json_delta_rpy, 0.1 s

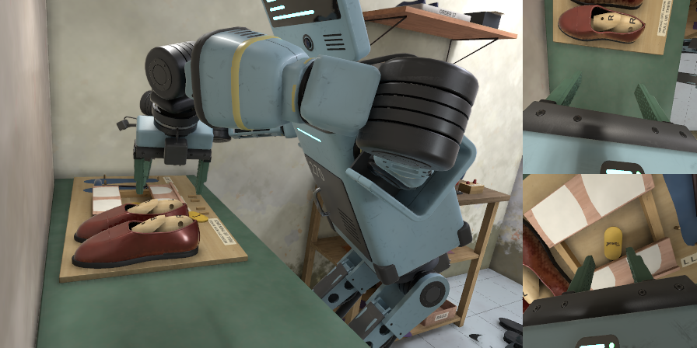R 570 -192 105, 15 0 -99, -5 -100 0, 52. L 492 235 223, 4 -37 -93, -100 -9 0, 87. Base. Camera 485 849 423, -23 -94 -26, -97 21 11

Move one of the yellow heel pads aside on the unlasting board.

{"right": {"position": {"x": 2.5, "y": -3.3, "z": -6.3}, "rotation": {"roll": 0.4, "pitch": 2.3, "yaw": -3.1}}, "left": {"position": {"x": 0.1, "y": -0.5, "z": -4.7}, "rotation": {"roll": -1.4, "pitch": -0.1, "yaw": 7.1}}}
